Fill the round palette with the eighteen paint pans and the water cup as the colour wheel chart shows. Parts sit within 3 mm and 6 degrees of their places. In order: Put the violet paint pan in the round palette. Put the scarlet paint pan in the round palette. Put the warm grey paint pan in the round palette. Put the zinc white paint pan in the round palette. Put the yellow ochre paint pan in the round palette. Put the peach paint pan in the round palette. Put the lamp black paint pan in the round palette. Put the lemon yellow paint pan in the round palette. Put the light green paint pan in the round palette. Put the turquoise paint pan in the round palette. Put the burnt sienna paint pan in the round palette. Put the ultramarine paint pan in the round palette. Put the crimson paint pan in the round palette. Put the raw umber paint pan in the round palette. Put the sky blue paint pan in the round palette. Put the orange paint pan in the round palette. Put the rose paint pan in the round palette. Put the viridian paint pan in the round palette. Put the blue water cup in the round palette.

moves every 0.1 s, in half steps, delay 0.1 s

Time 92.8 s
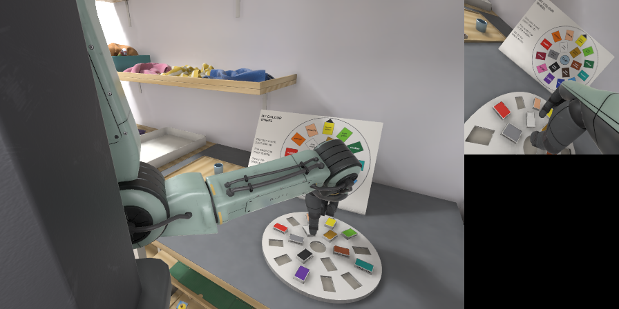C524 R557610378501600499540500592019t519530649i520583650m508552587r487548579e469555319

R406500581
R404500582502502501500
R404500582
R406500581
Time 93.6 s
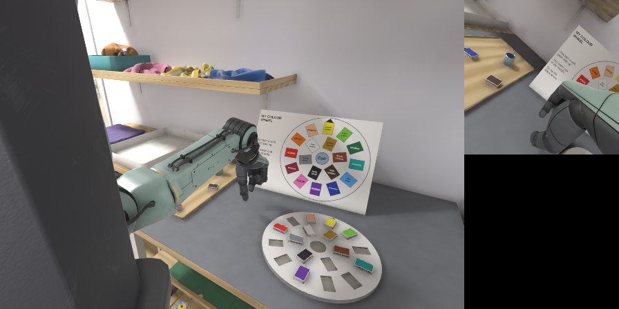C524 R516609414501600499541501591019t519529649i520583650m508552589r487548580e458556315

R406504581
R406508581501502502500
R406512581
R406514583
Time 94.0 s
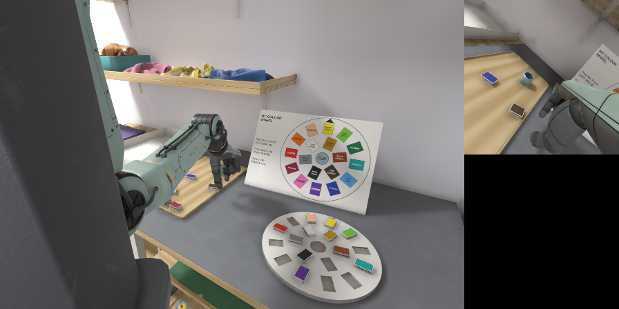C524 R495610432501600499542501591019t519529649i520583650m508552589r487548580e460556322

R406514581
R407514579502500501500
R417512570
R433512557
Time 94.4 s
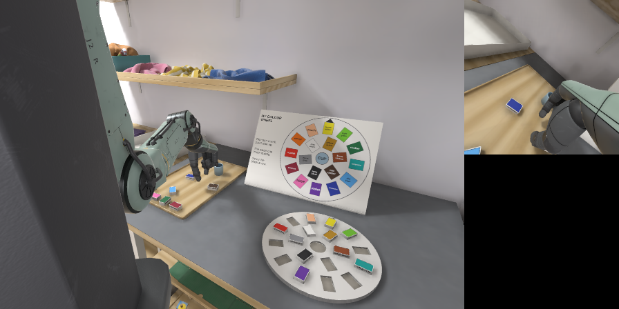C524 R474614450501600499542500591019t519529649i520583650m508552589r487548580e459554336

R457508539
R479504520
R492502508
hold
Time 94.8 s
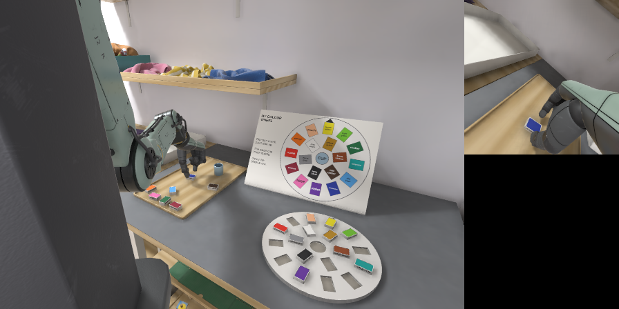C524 R463616460500600500542500591019t519529649i520583650m508552589r487548580e457552345

R500500500
hold
R500502500t500502500i500497500
R500516500500502500500t501506500i501493500
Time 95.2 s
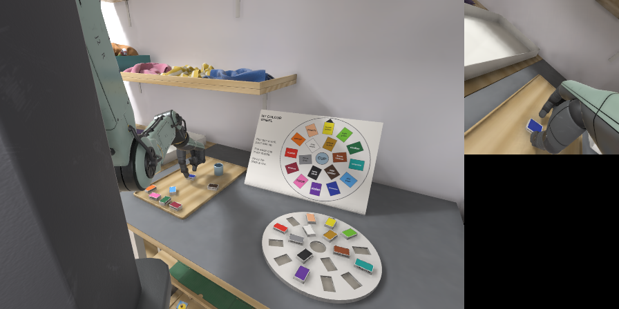C524 R463616460500600500542500591019t519529649i520583650m508552589r487548580e457552345

R502528499
R500522500500502500500t500505500i501493500
R500508500t500504500i501494500
Rt499500500i500498500
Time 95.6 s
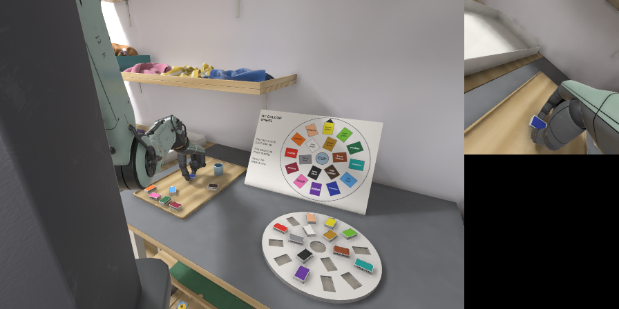C524 R463620460500600500543500590010t520535649i521576651m508552589r487548580e457551346

Rt500504498i500495498m500500499r500500499
Rt501508498i501492497m500499496r500500496
Rt501508498
Rt501509498m500500496r500500496
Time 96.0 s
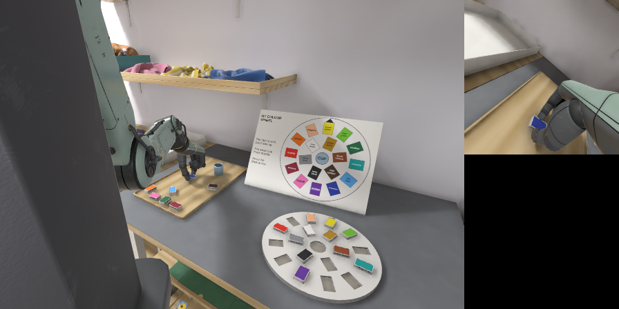C524 R463620460500600500543500590009t520535648i521574650m508552587r487548577e457551346

R500496500m500500496r500500497
R500484500t501508498m500500496r500500497
R502470499m500500496r500500497
R507464496500502500500m500500496r500501497
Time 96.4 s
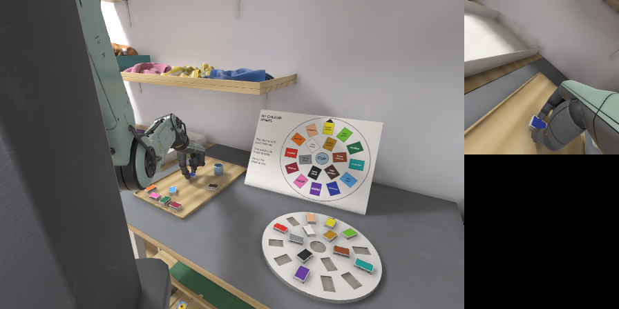C524 R463618460500600500543500590008t520536648i521574650m509552582r487548573e457551345

R517466487500506500500
R536468472500512500500i501492498m500500497r500501497
R556468456500520500500
R576468442498526501500m500501498r500501498
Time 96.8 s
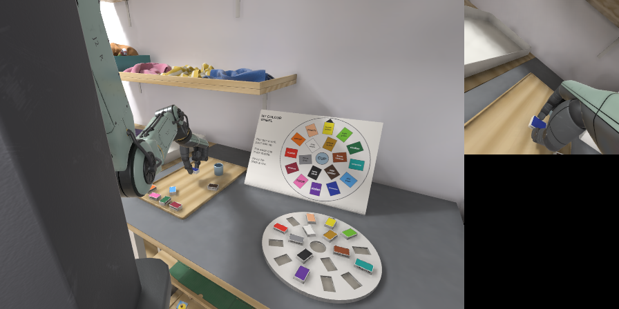C524 R469610455500600500549500587008t520536648i521574650m509552578r487550570e458552342

R589472431498530499500
R593480423499532498500m500502499r500502499
R591488422499532498500
R588492418498530499500
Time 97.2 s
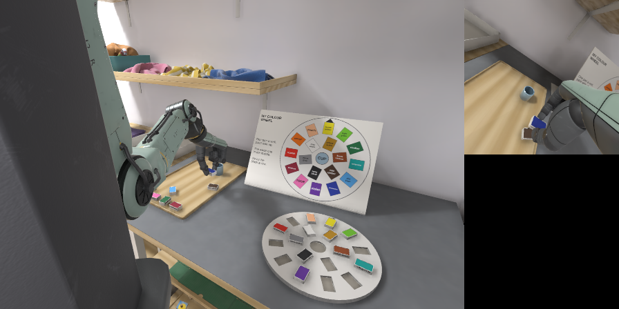C524 R488605440500600501568500574009t520536648i521574650m509554576r487551568e460555331

R587496416498530499500
R587500415498530499500
R584502413498530499500
R580504412499530498500
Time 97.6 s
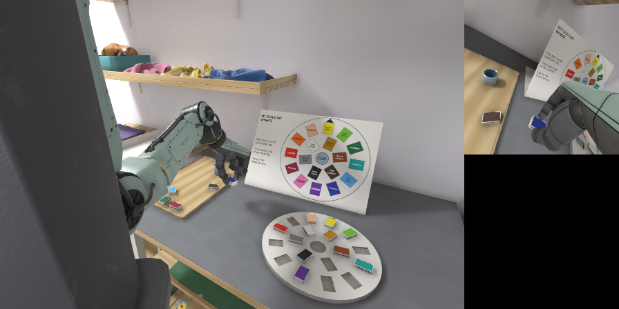C524 R507604421499600500582501557009t520536648i521574650m509554576r487552568e459556320

R579504410499528498500
R577504409498528499500
R574506406498528499500
R572508404499528498500
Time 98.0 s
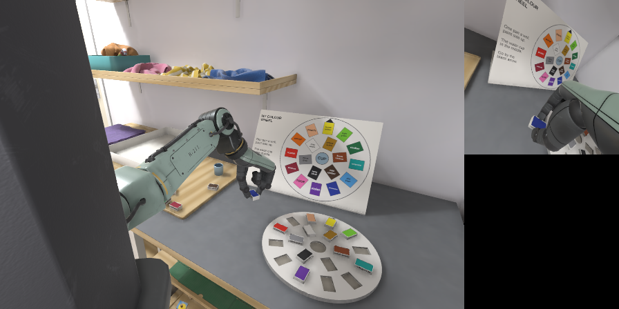C524 R523604401499600500593501538009t520536648i521574650m509554576r487552568e456556312

R571510402499528498500
R569516401498528499500
R566520399497526497500
R563524396497526497500
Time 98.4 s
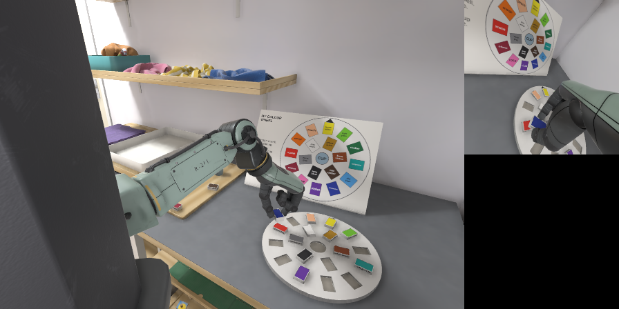C524 R538607380499600500598501518009t520536648i521574650m509554576r487552568e451555308

R561526395499528498500
R558526393499528498500
R555526396498526499500
R547522407498522499500
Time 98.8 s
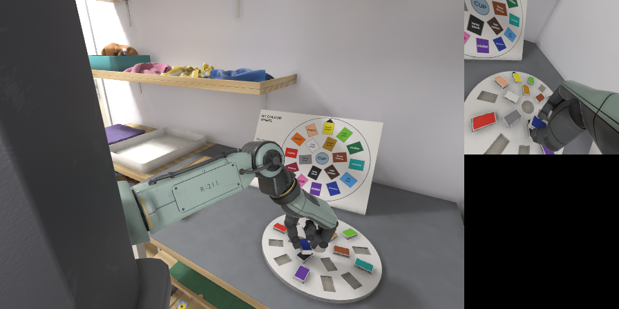C524 R551612356499600501600501498009t520536648i521574650m509554576r487552568e447555309

R537518424497518497500
R524514450497514497500
R513510472
hold
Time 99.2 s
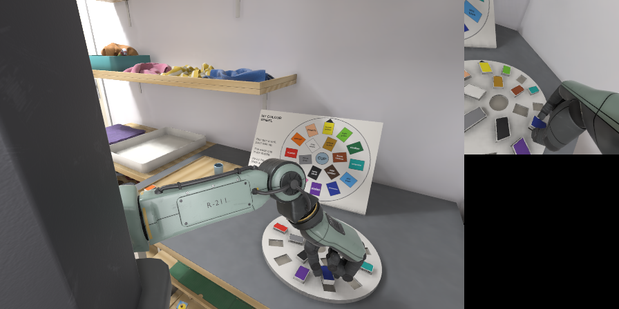C524 R558616342499600501599501486009t520536648i521574650m509554576r487552568e447555311

hold
R502500499
R502500499500502500500
R500500500
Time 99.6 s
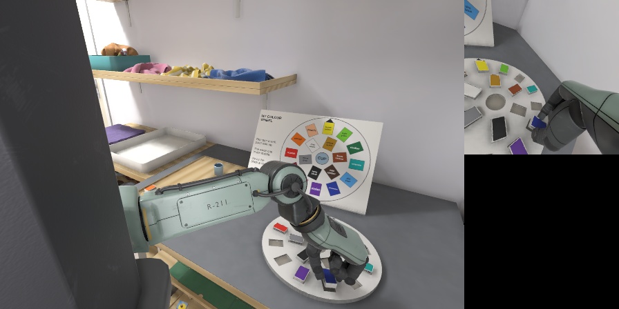C524 R558616341500600500599500486009t520536648i521574650m509554576r487552568e447555311

hold
R500502500t502506499i501494499
R500508500500502500500t500502500i500498500
R499514498500506500500t500499500i500500499
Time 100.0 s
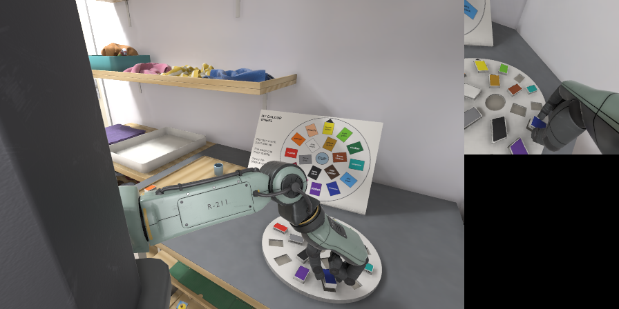C524 R558617341500600500599500485010t520536648i521575650m509554576r487552568e447555311

R498512499i500500499
R500506500t500499500i500501500
Ri500501500
R500498500t500497500i500503500
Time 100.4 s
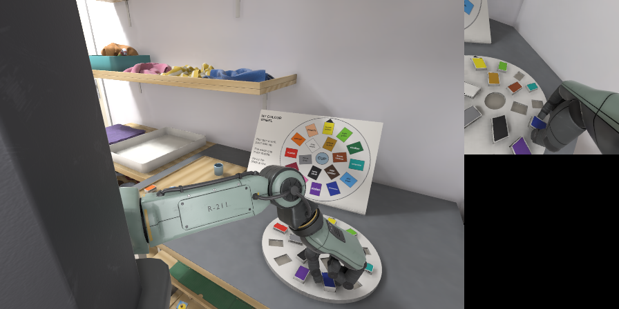C524 R558619341500600500598500483012t520534649i521576650m509554576r487552568e447555311

R498484501t500495500i499506500m500499503r500499503
R499472502m500499504r500497507
R494474510498498501500t500498500m499498509r500497508
R487482522496496501500m500498506r500498507
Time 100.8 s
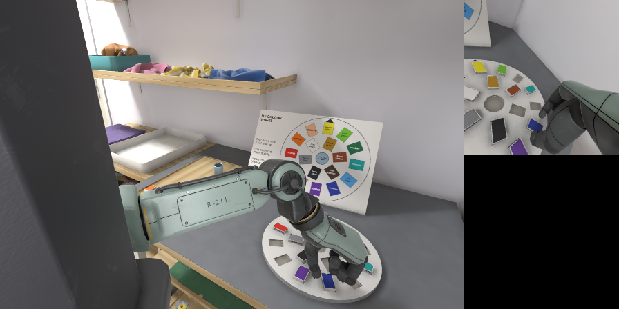C524 R558615342500600500598500483019t520529649i520582650m509553579r487549573e447555311

R469488546492490500500m500498505r500500505
R452490569486484502500m500500503r500500503
R442492576484484502500
R440494576486484502500m500500503r500500501
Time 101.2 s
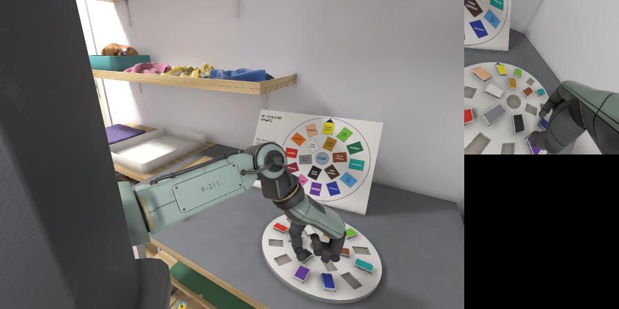C524 R550612353500600492600499491018t520529649i520583650m508551586r487548579e447555309

R437494575488482503500m500501502
R432494572488482503500m500501502
R428492571488482501500
R424492570488482501500
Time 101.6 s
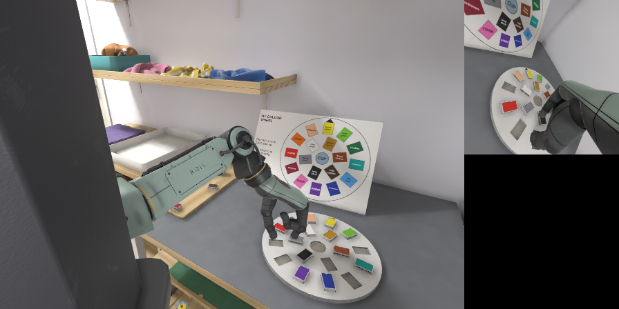C524 R536610368502598481600499504019t520529649i520583650m508552589r487549580e450555307

R419490567488480501500
R414490567488480501500
R409490564490478503500
R405490561490476503500
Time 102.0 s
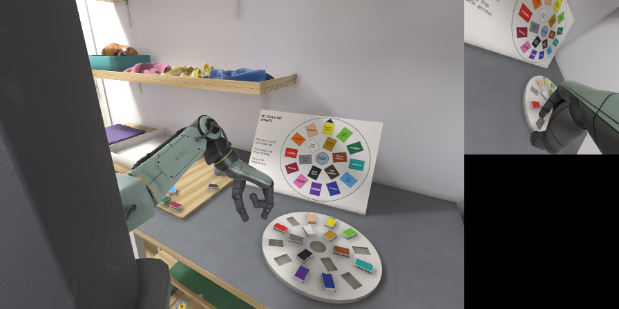C524 R518608383507596473598499519019t520529649i520583650m508552589r487549580e455556308

R400494558492472500500
R397496557492470500500
R392502554494466502500
R388508553494462502500
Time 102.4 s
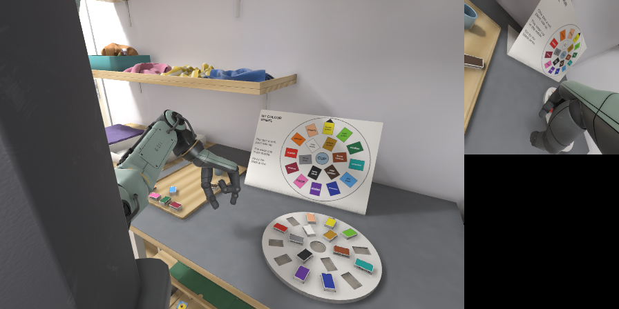C524 R497606396515594469592499540019t520529649i520583650m508552589r487549580e458556311

R382518548496456501500
R378526547496452501500
R387532541498452501500
R403534532499454502500
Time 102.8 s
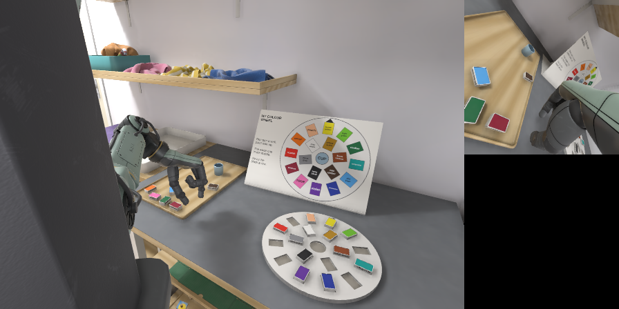C524 R472610407527592473573499568019t520529649i520583650m508552589r487549580e458556315

R431528521499464504500
R459520511501478504500
R481512505501490504500
hold
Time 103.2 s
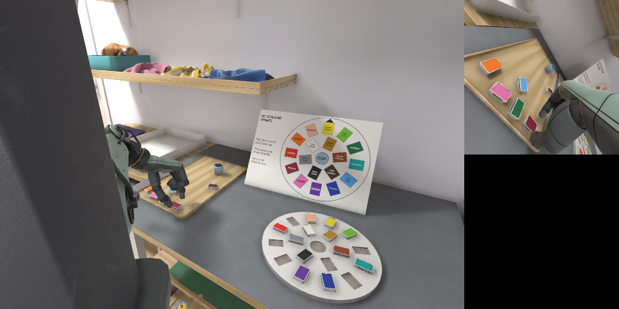C524 R459616411532592479556499583019t520529649i520583650m508552589r487549580e458556316

hold
R501508502501496502500
R501514502501492502500
R502514501
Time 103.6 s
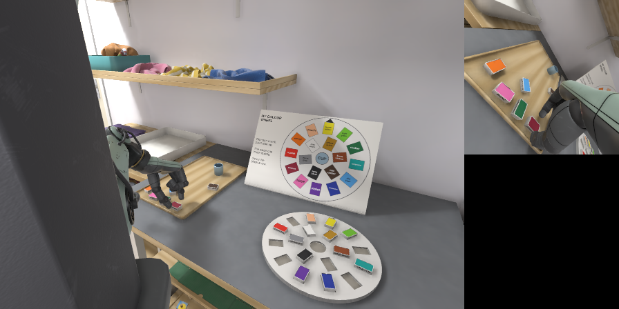C524 R458617411531593480554500584019t520529649i520583650m508552589r487549580e458556315

R503508503
R505502511
R509500516
R510500516
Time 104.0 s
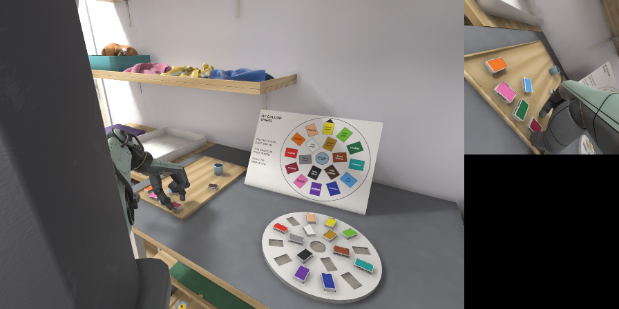C524 R459618413531593480553500585019t520529649i520583650m508552589r487549580e458556316

R508500514
hold
hold
R502500499
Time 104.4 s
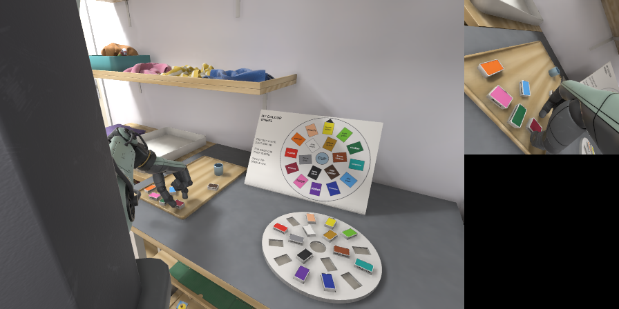C524 R461618415531593480553500585019t520529649i520583650m508552589r487549580e457556318

hold
R500500500t500502500i500497500
R497504495500506500500t500505500i501494500
R495508491500510500500i501494500
R496508493t500505500i501494500
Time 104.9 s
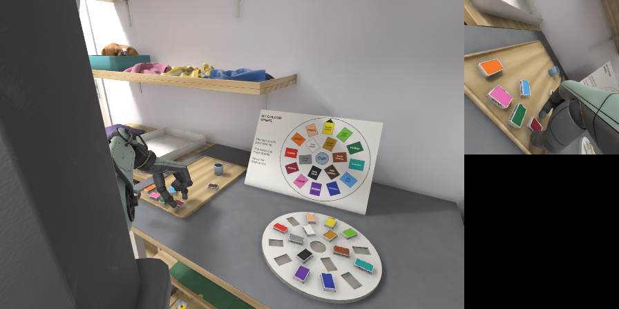C524 R461619415531593480554500584016t520531649i520580650m508552589r487549580e457556318

Rt500504500i501494500
Rt500504500i501494500
R500502500t500502499i500496499
Rt500506498i500493497m500500498r500500497
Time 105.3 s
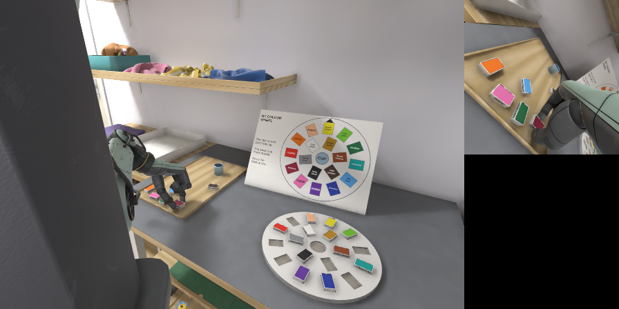C524 R460620414531593479556500583010t520535649i521575651m508552589r487549580e457556318

Rt501508498i501492497m500500496r500500496
Rt501509498
R500498500m500500496r500500497
R500484500m500500496r500500497
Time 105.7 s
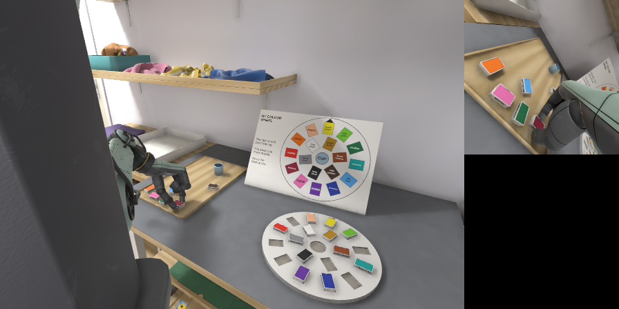C524 R460620414531593479556500583009t519535648i521574650m508552586r487549576e457556318

R502470499m500500496r500500497
R505460495500504500500m500500496r500500497
R512454491500508500500m500500496r500501497
R530456482502512501500
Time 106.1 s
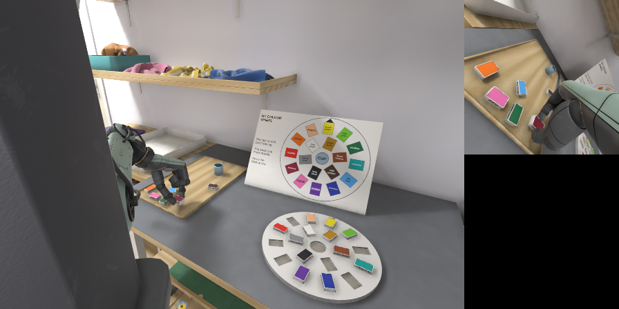C524 R460614413530593479557500582009t519535649i521574650m508552581r487549573e457556317

R549462474502516501500m500501497r500501497
R575468472501514504500
R595472475503508503500
R601476483502498501500m500501499r500502499
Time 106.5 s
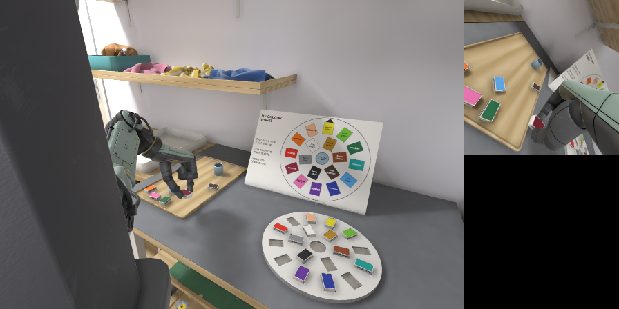C524 R471606408526594478565500576009t519535649i521574650m509553577r487550569e459556312

R599480492502490499500
R594482495502484499500
R588482497502480499500
R588482497501478498500
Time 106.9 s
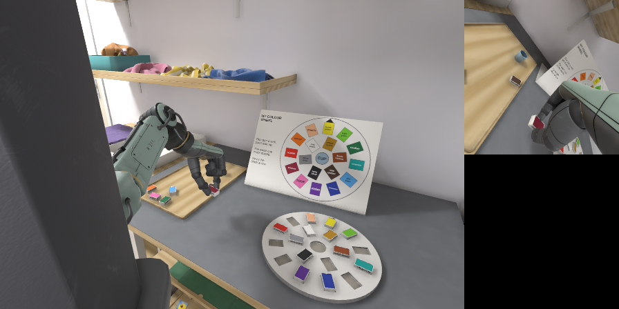C524 R492601406524595480560501580010t519535649i521574650m509554576r487552568e457555305

R583484494501476498500
R580490489499474498500
R579494485501472496500
R574502474501472496500
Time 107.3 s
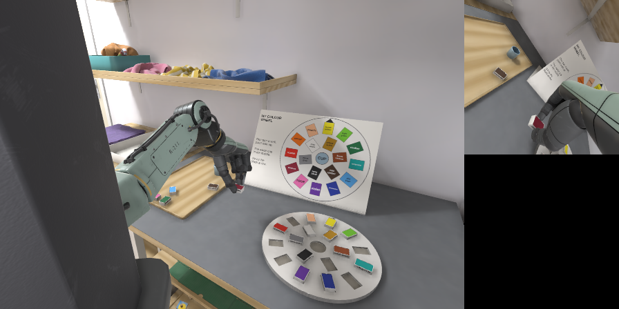C524 R511598404527595485545501589010t519535649i521574650m509554576r487552568e454555305

R568512461501474496500
R561524450501476496500
R551536435499480496500
R541544423498482494500
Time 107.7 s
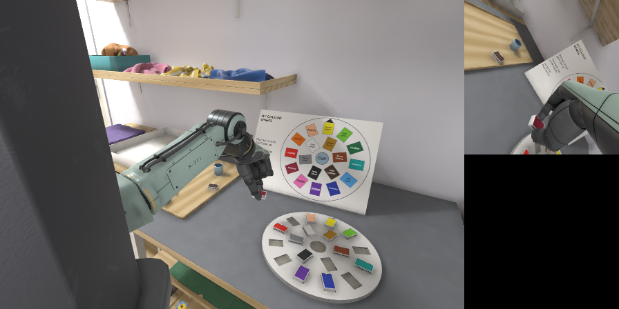C524 R526600396532594492526500597010t519535649i521574650m509554576r487552568e450555305

R532550417498486494500
R521558409498490494500
R513550426
R504536453497498497500
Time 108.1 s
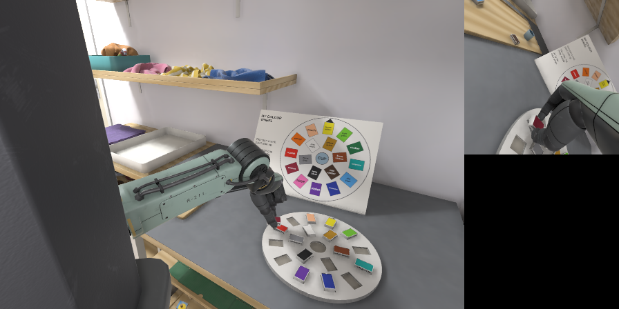C524 R534611378535593495515499599010t519535649i521574650m509554576r487552568e441554305

R501518479
R500506492
hold
R500500500t503508498r500500499
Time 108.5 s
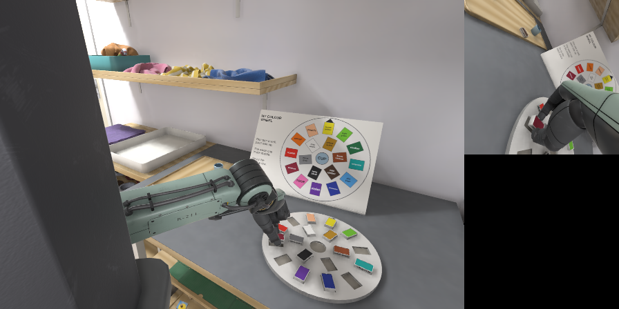C524 R534616372537593495514500599010t519535649i521574650m509554576r487552568e437553305

Rt502508498i501494498
R500504500500504500500t500503499i500497499
R500512500500508500500t499500500i500499500r500500501
R498512501500506500500t499499500i500501500r500500501
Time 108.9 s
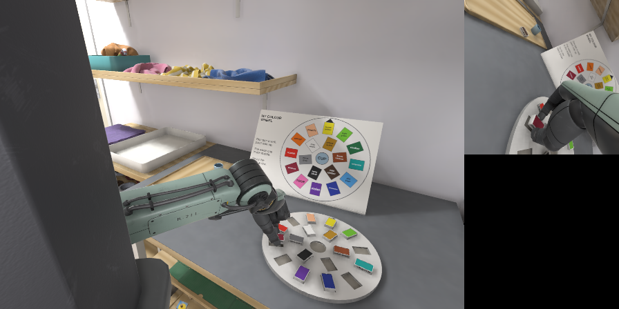C524 R534617372537593494515500599010t521535648i521574650m509554576r487552567e437553305

R498508501t499499500
R500504500t500499500i500501500
Rt500498500i500502500
R501488502t500495500i499507500m500499502r500499502
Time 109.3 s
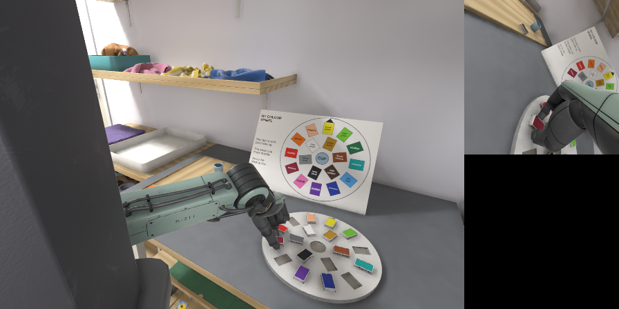C524 R534619372536593493518500598013t519534649i521576650m509554576r487552568e437553304

R501474502i499508500m500501504r500498506
R497470505t500498500i499505500m500500507r500497508
R492472510501502502500m499500507r500498508
R481476528502502506500i500499500
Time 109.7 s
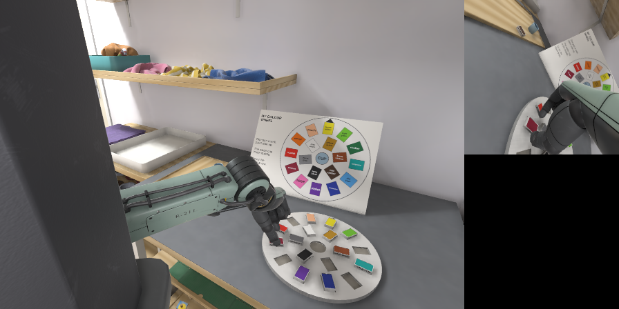C524 R534614372537593493518500598021t519529649i520583650m509554580r487549574e437553304

R467480548502502508500r500500503
R456484568501504510500m500500503r500500502
R447488580502504514500
R441494588504504515500
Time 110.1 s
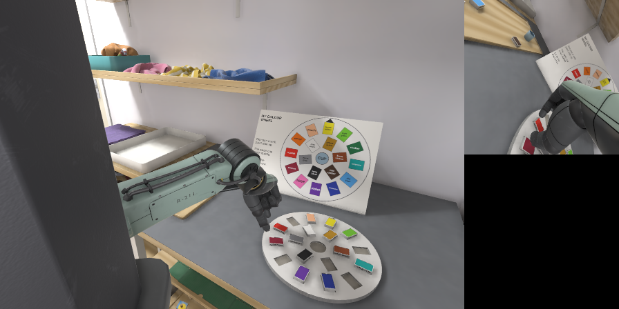C524 R527610382531595493520500598020t519530649i520583650m508554585r487549579e441554301

R438498593504504515500m500500502
R436500594504504515500
R437500596506504515500
R435502596507504517500m500499501
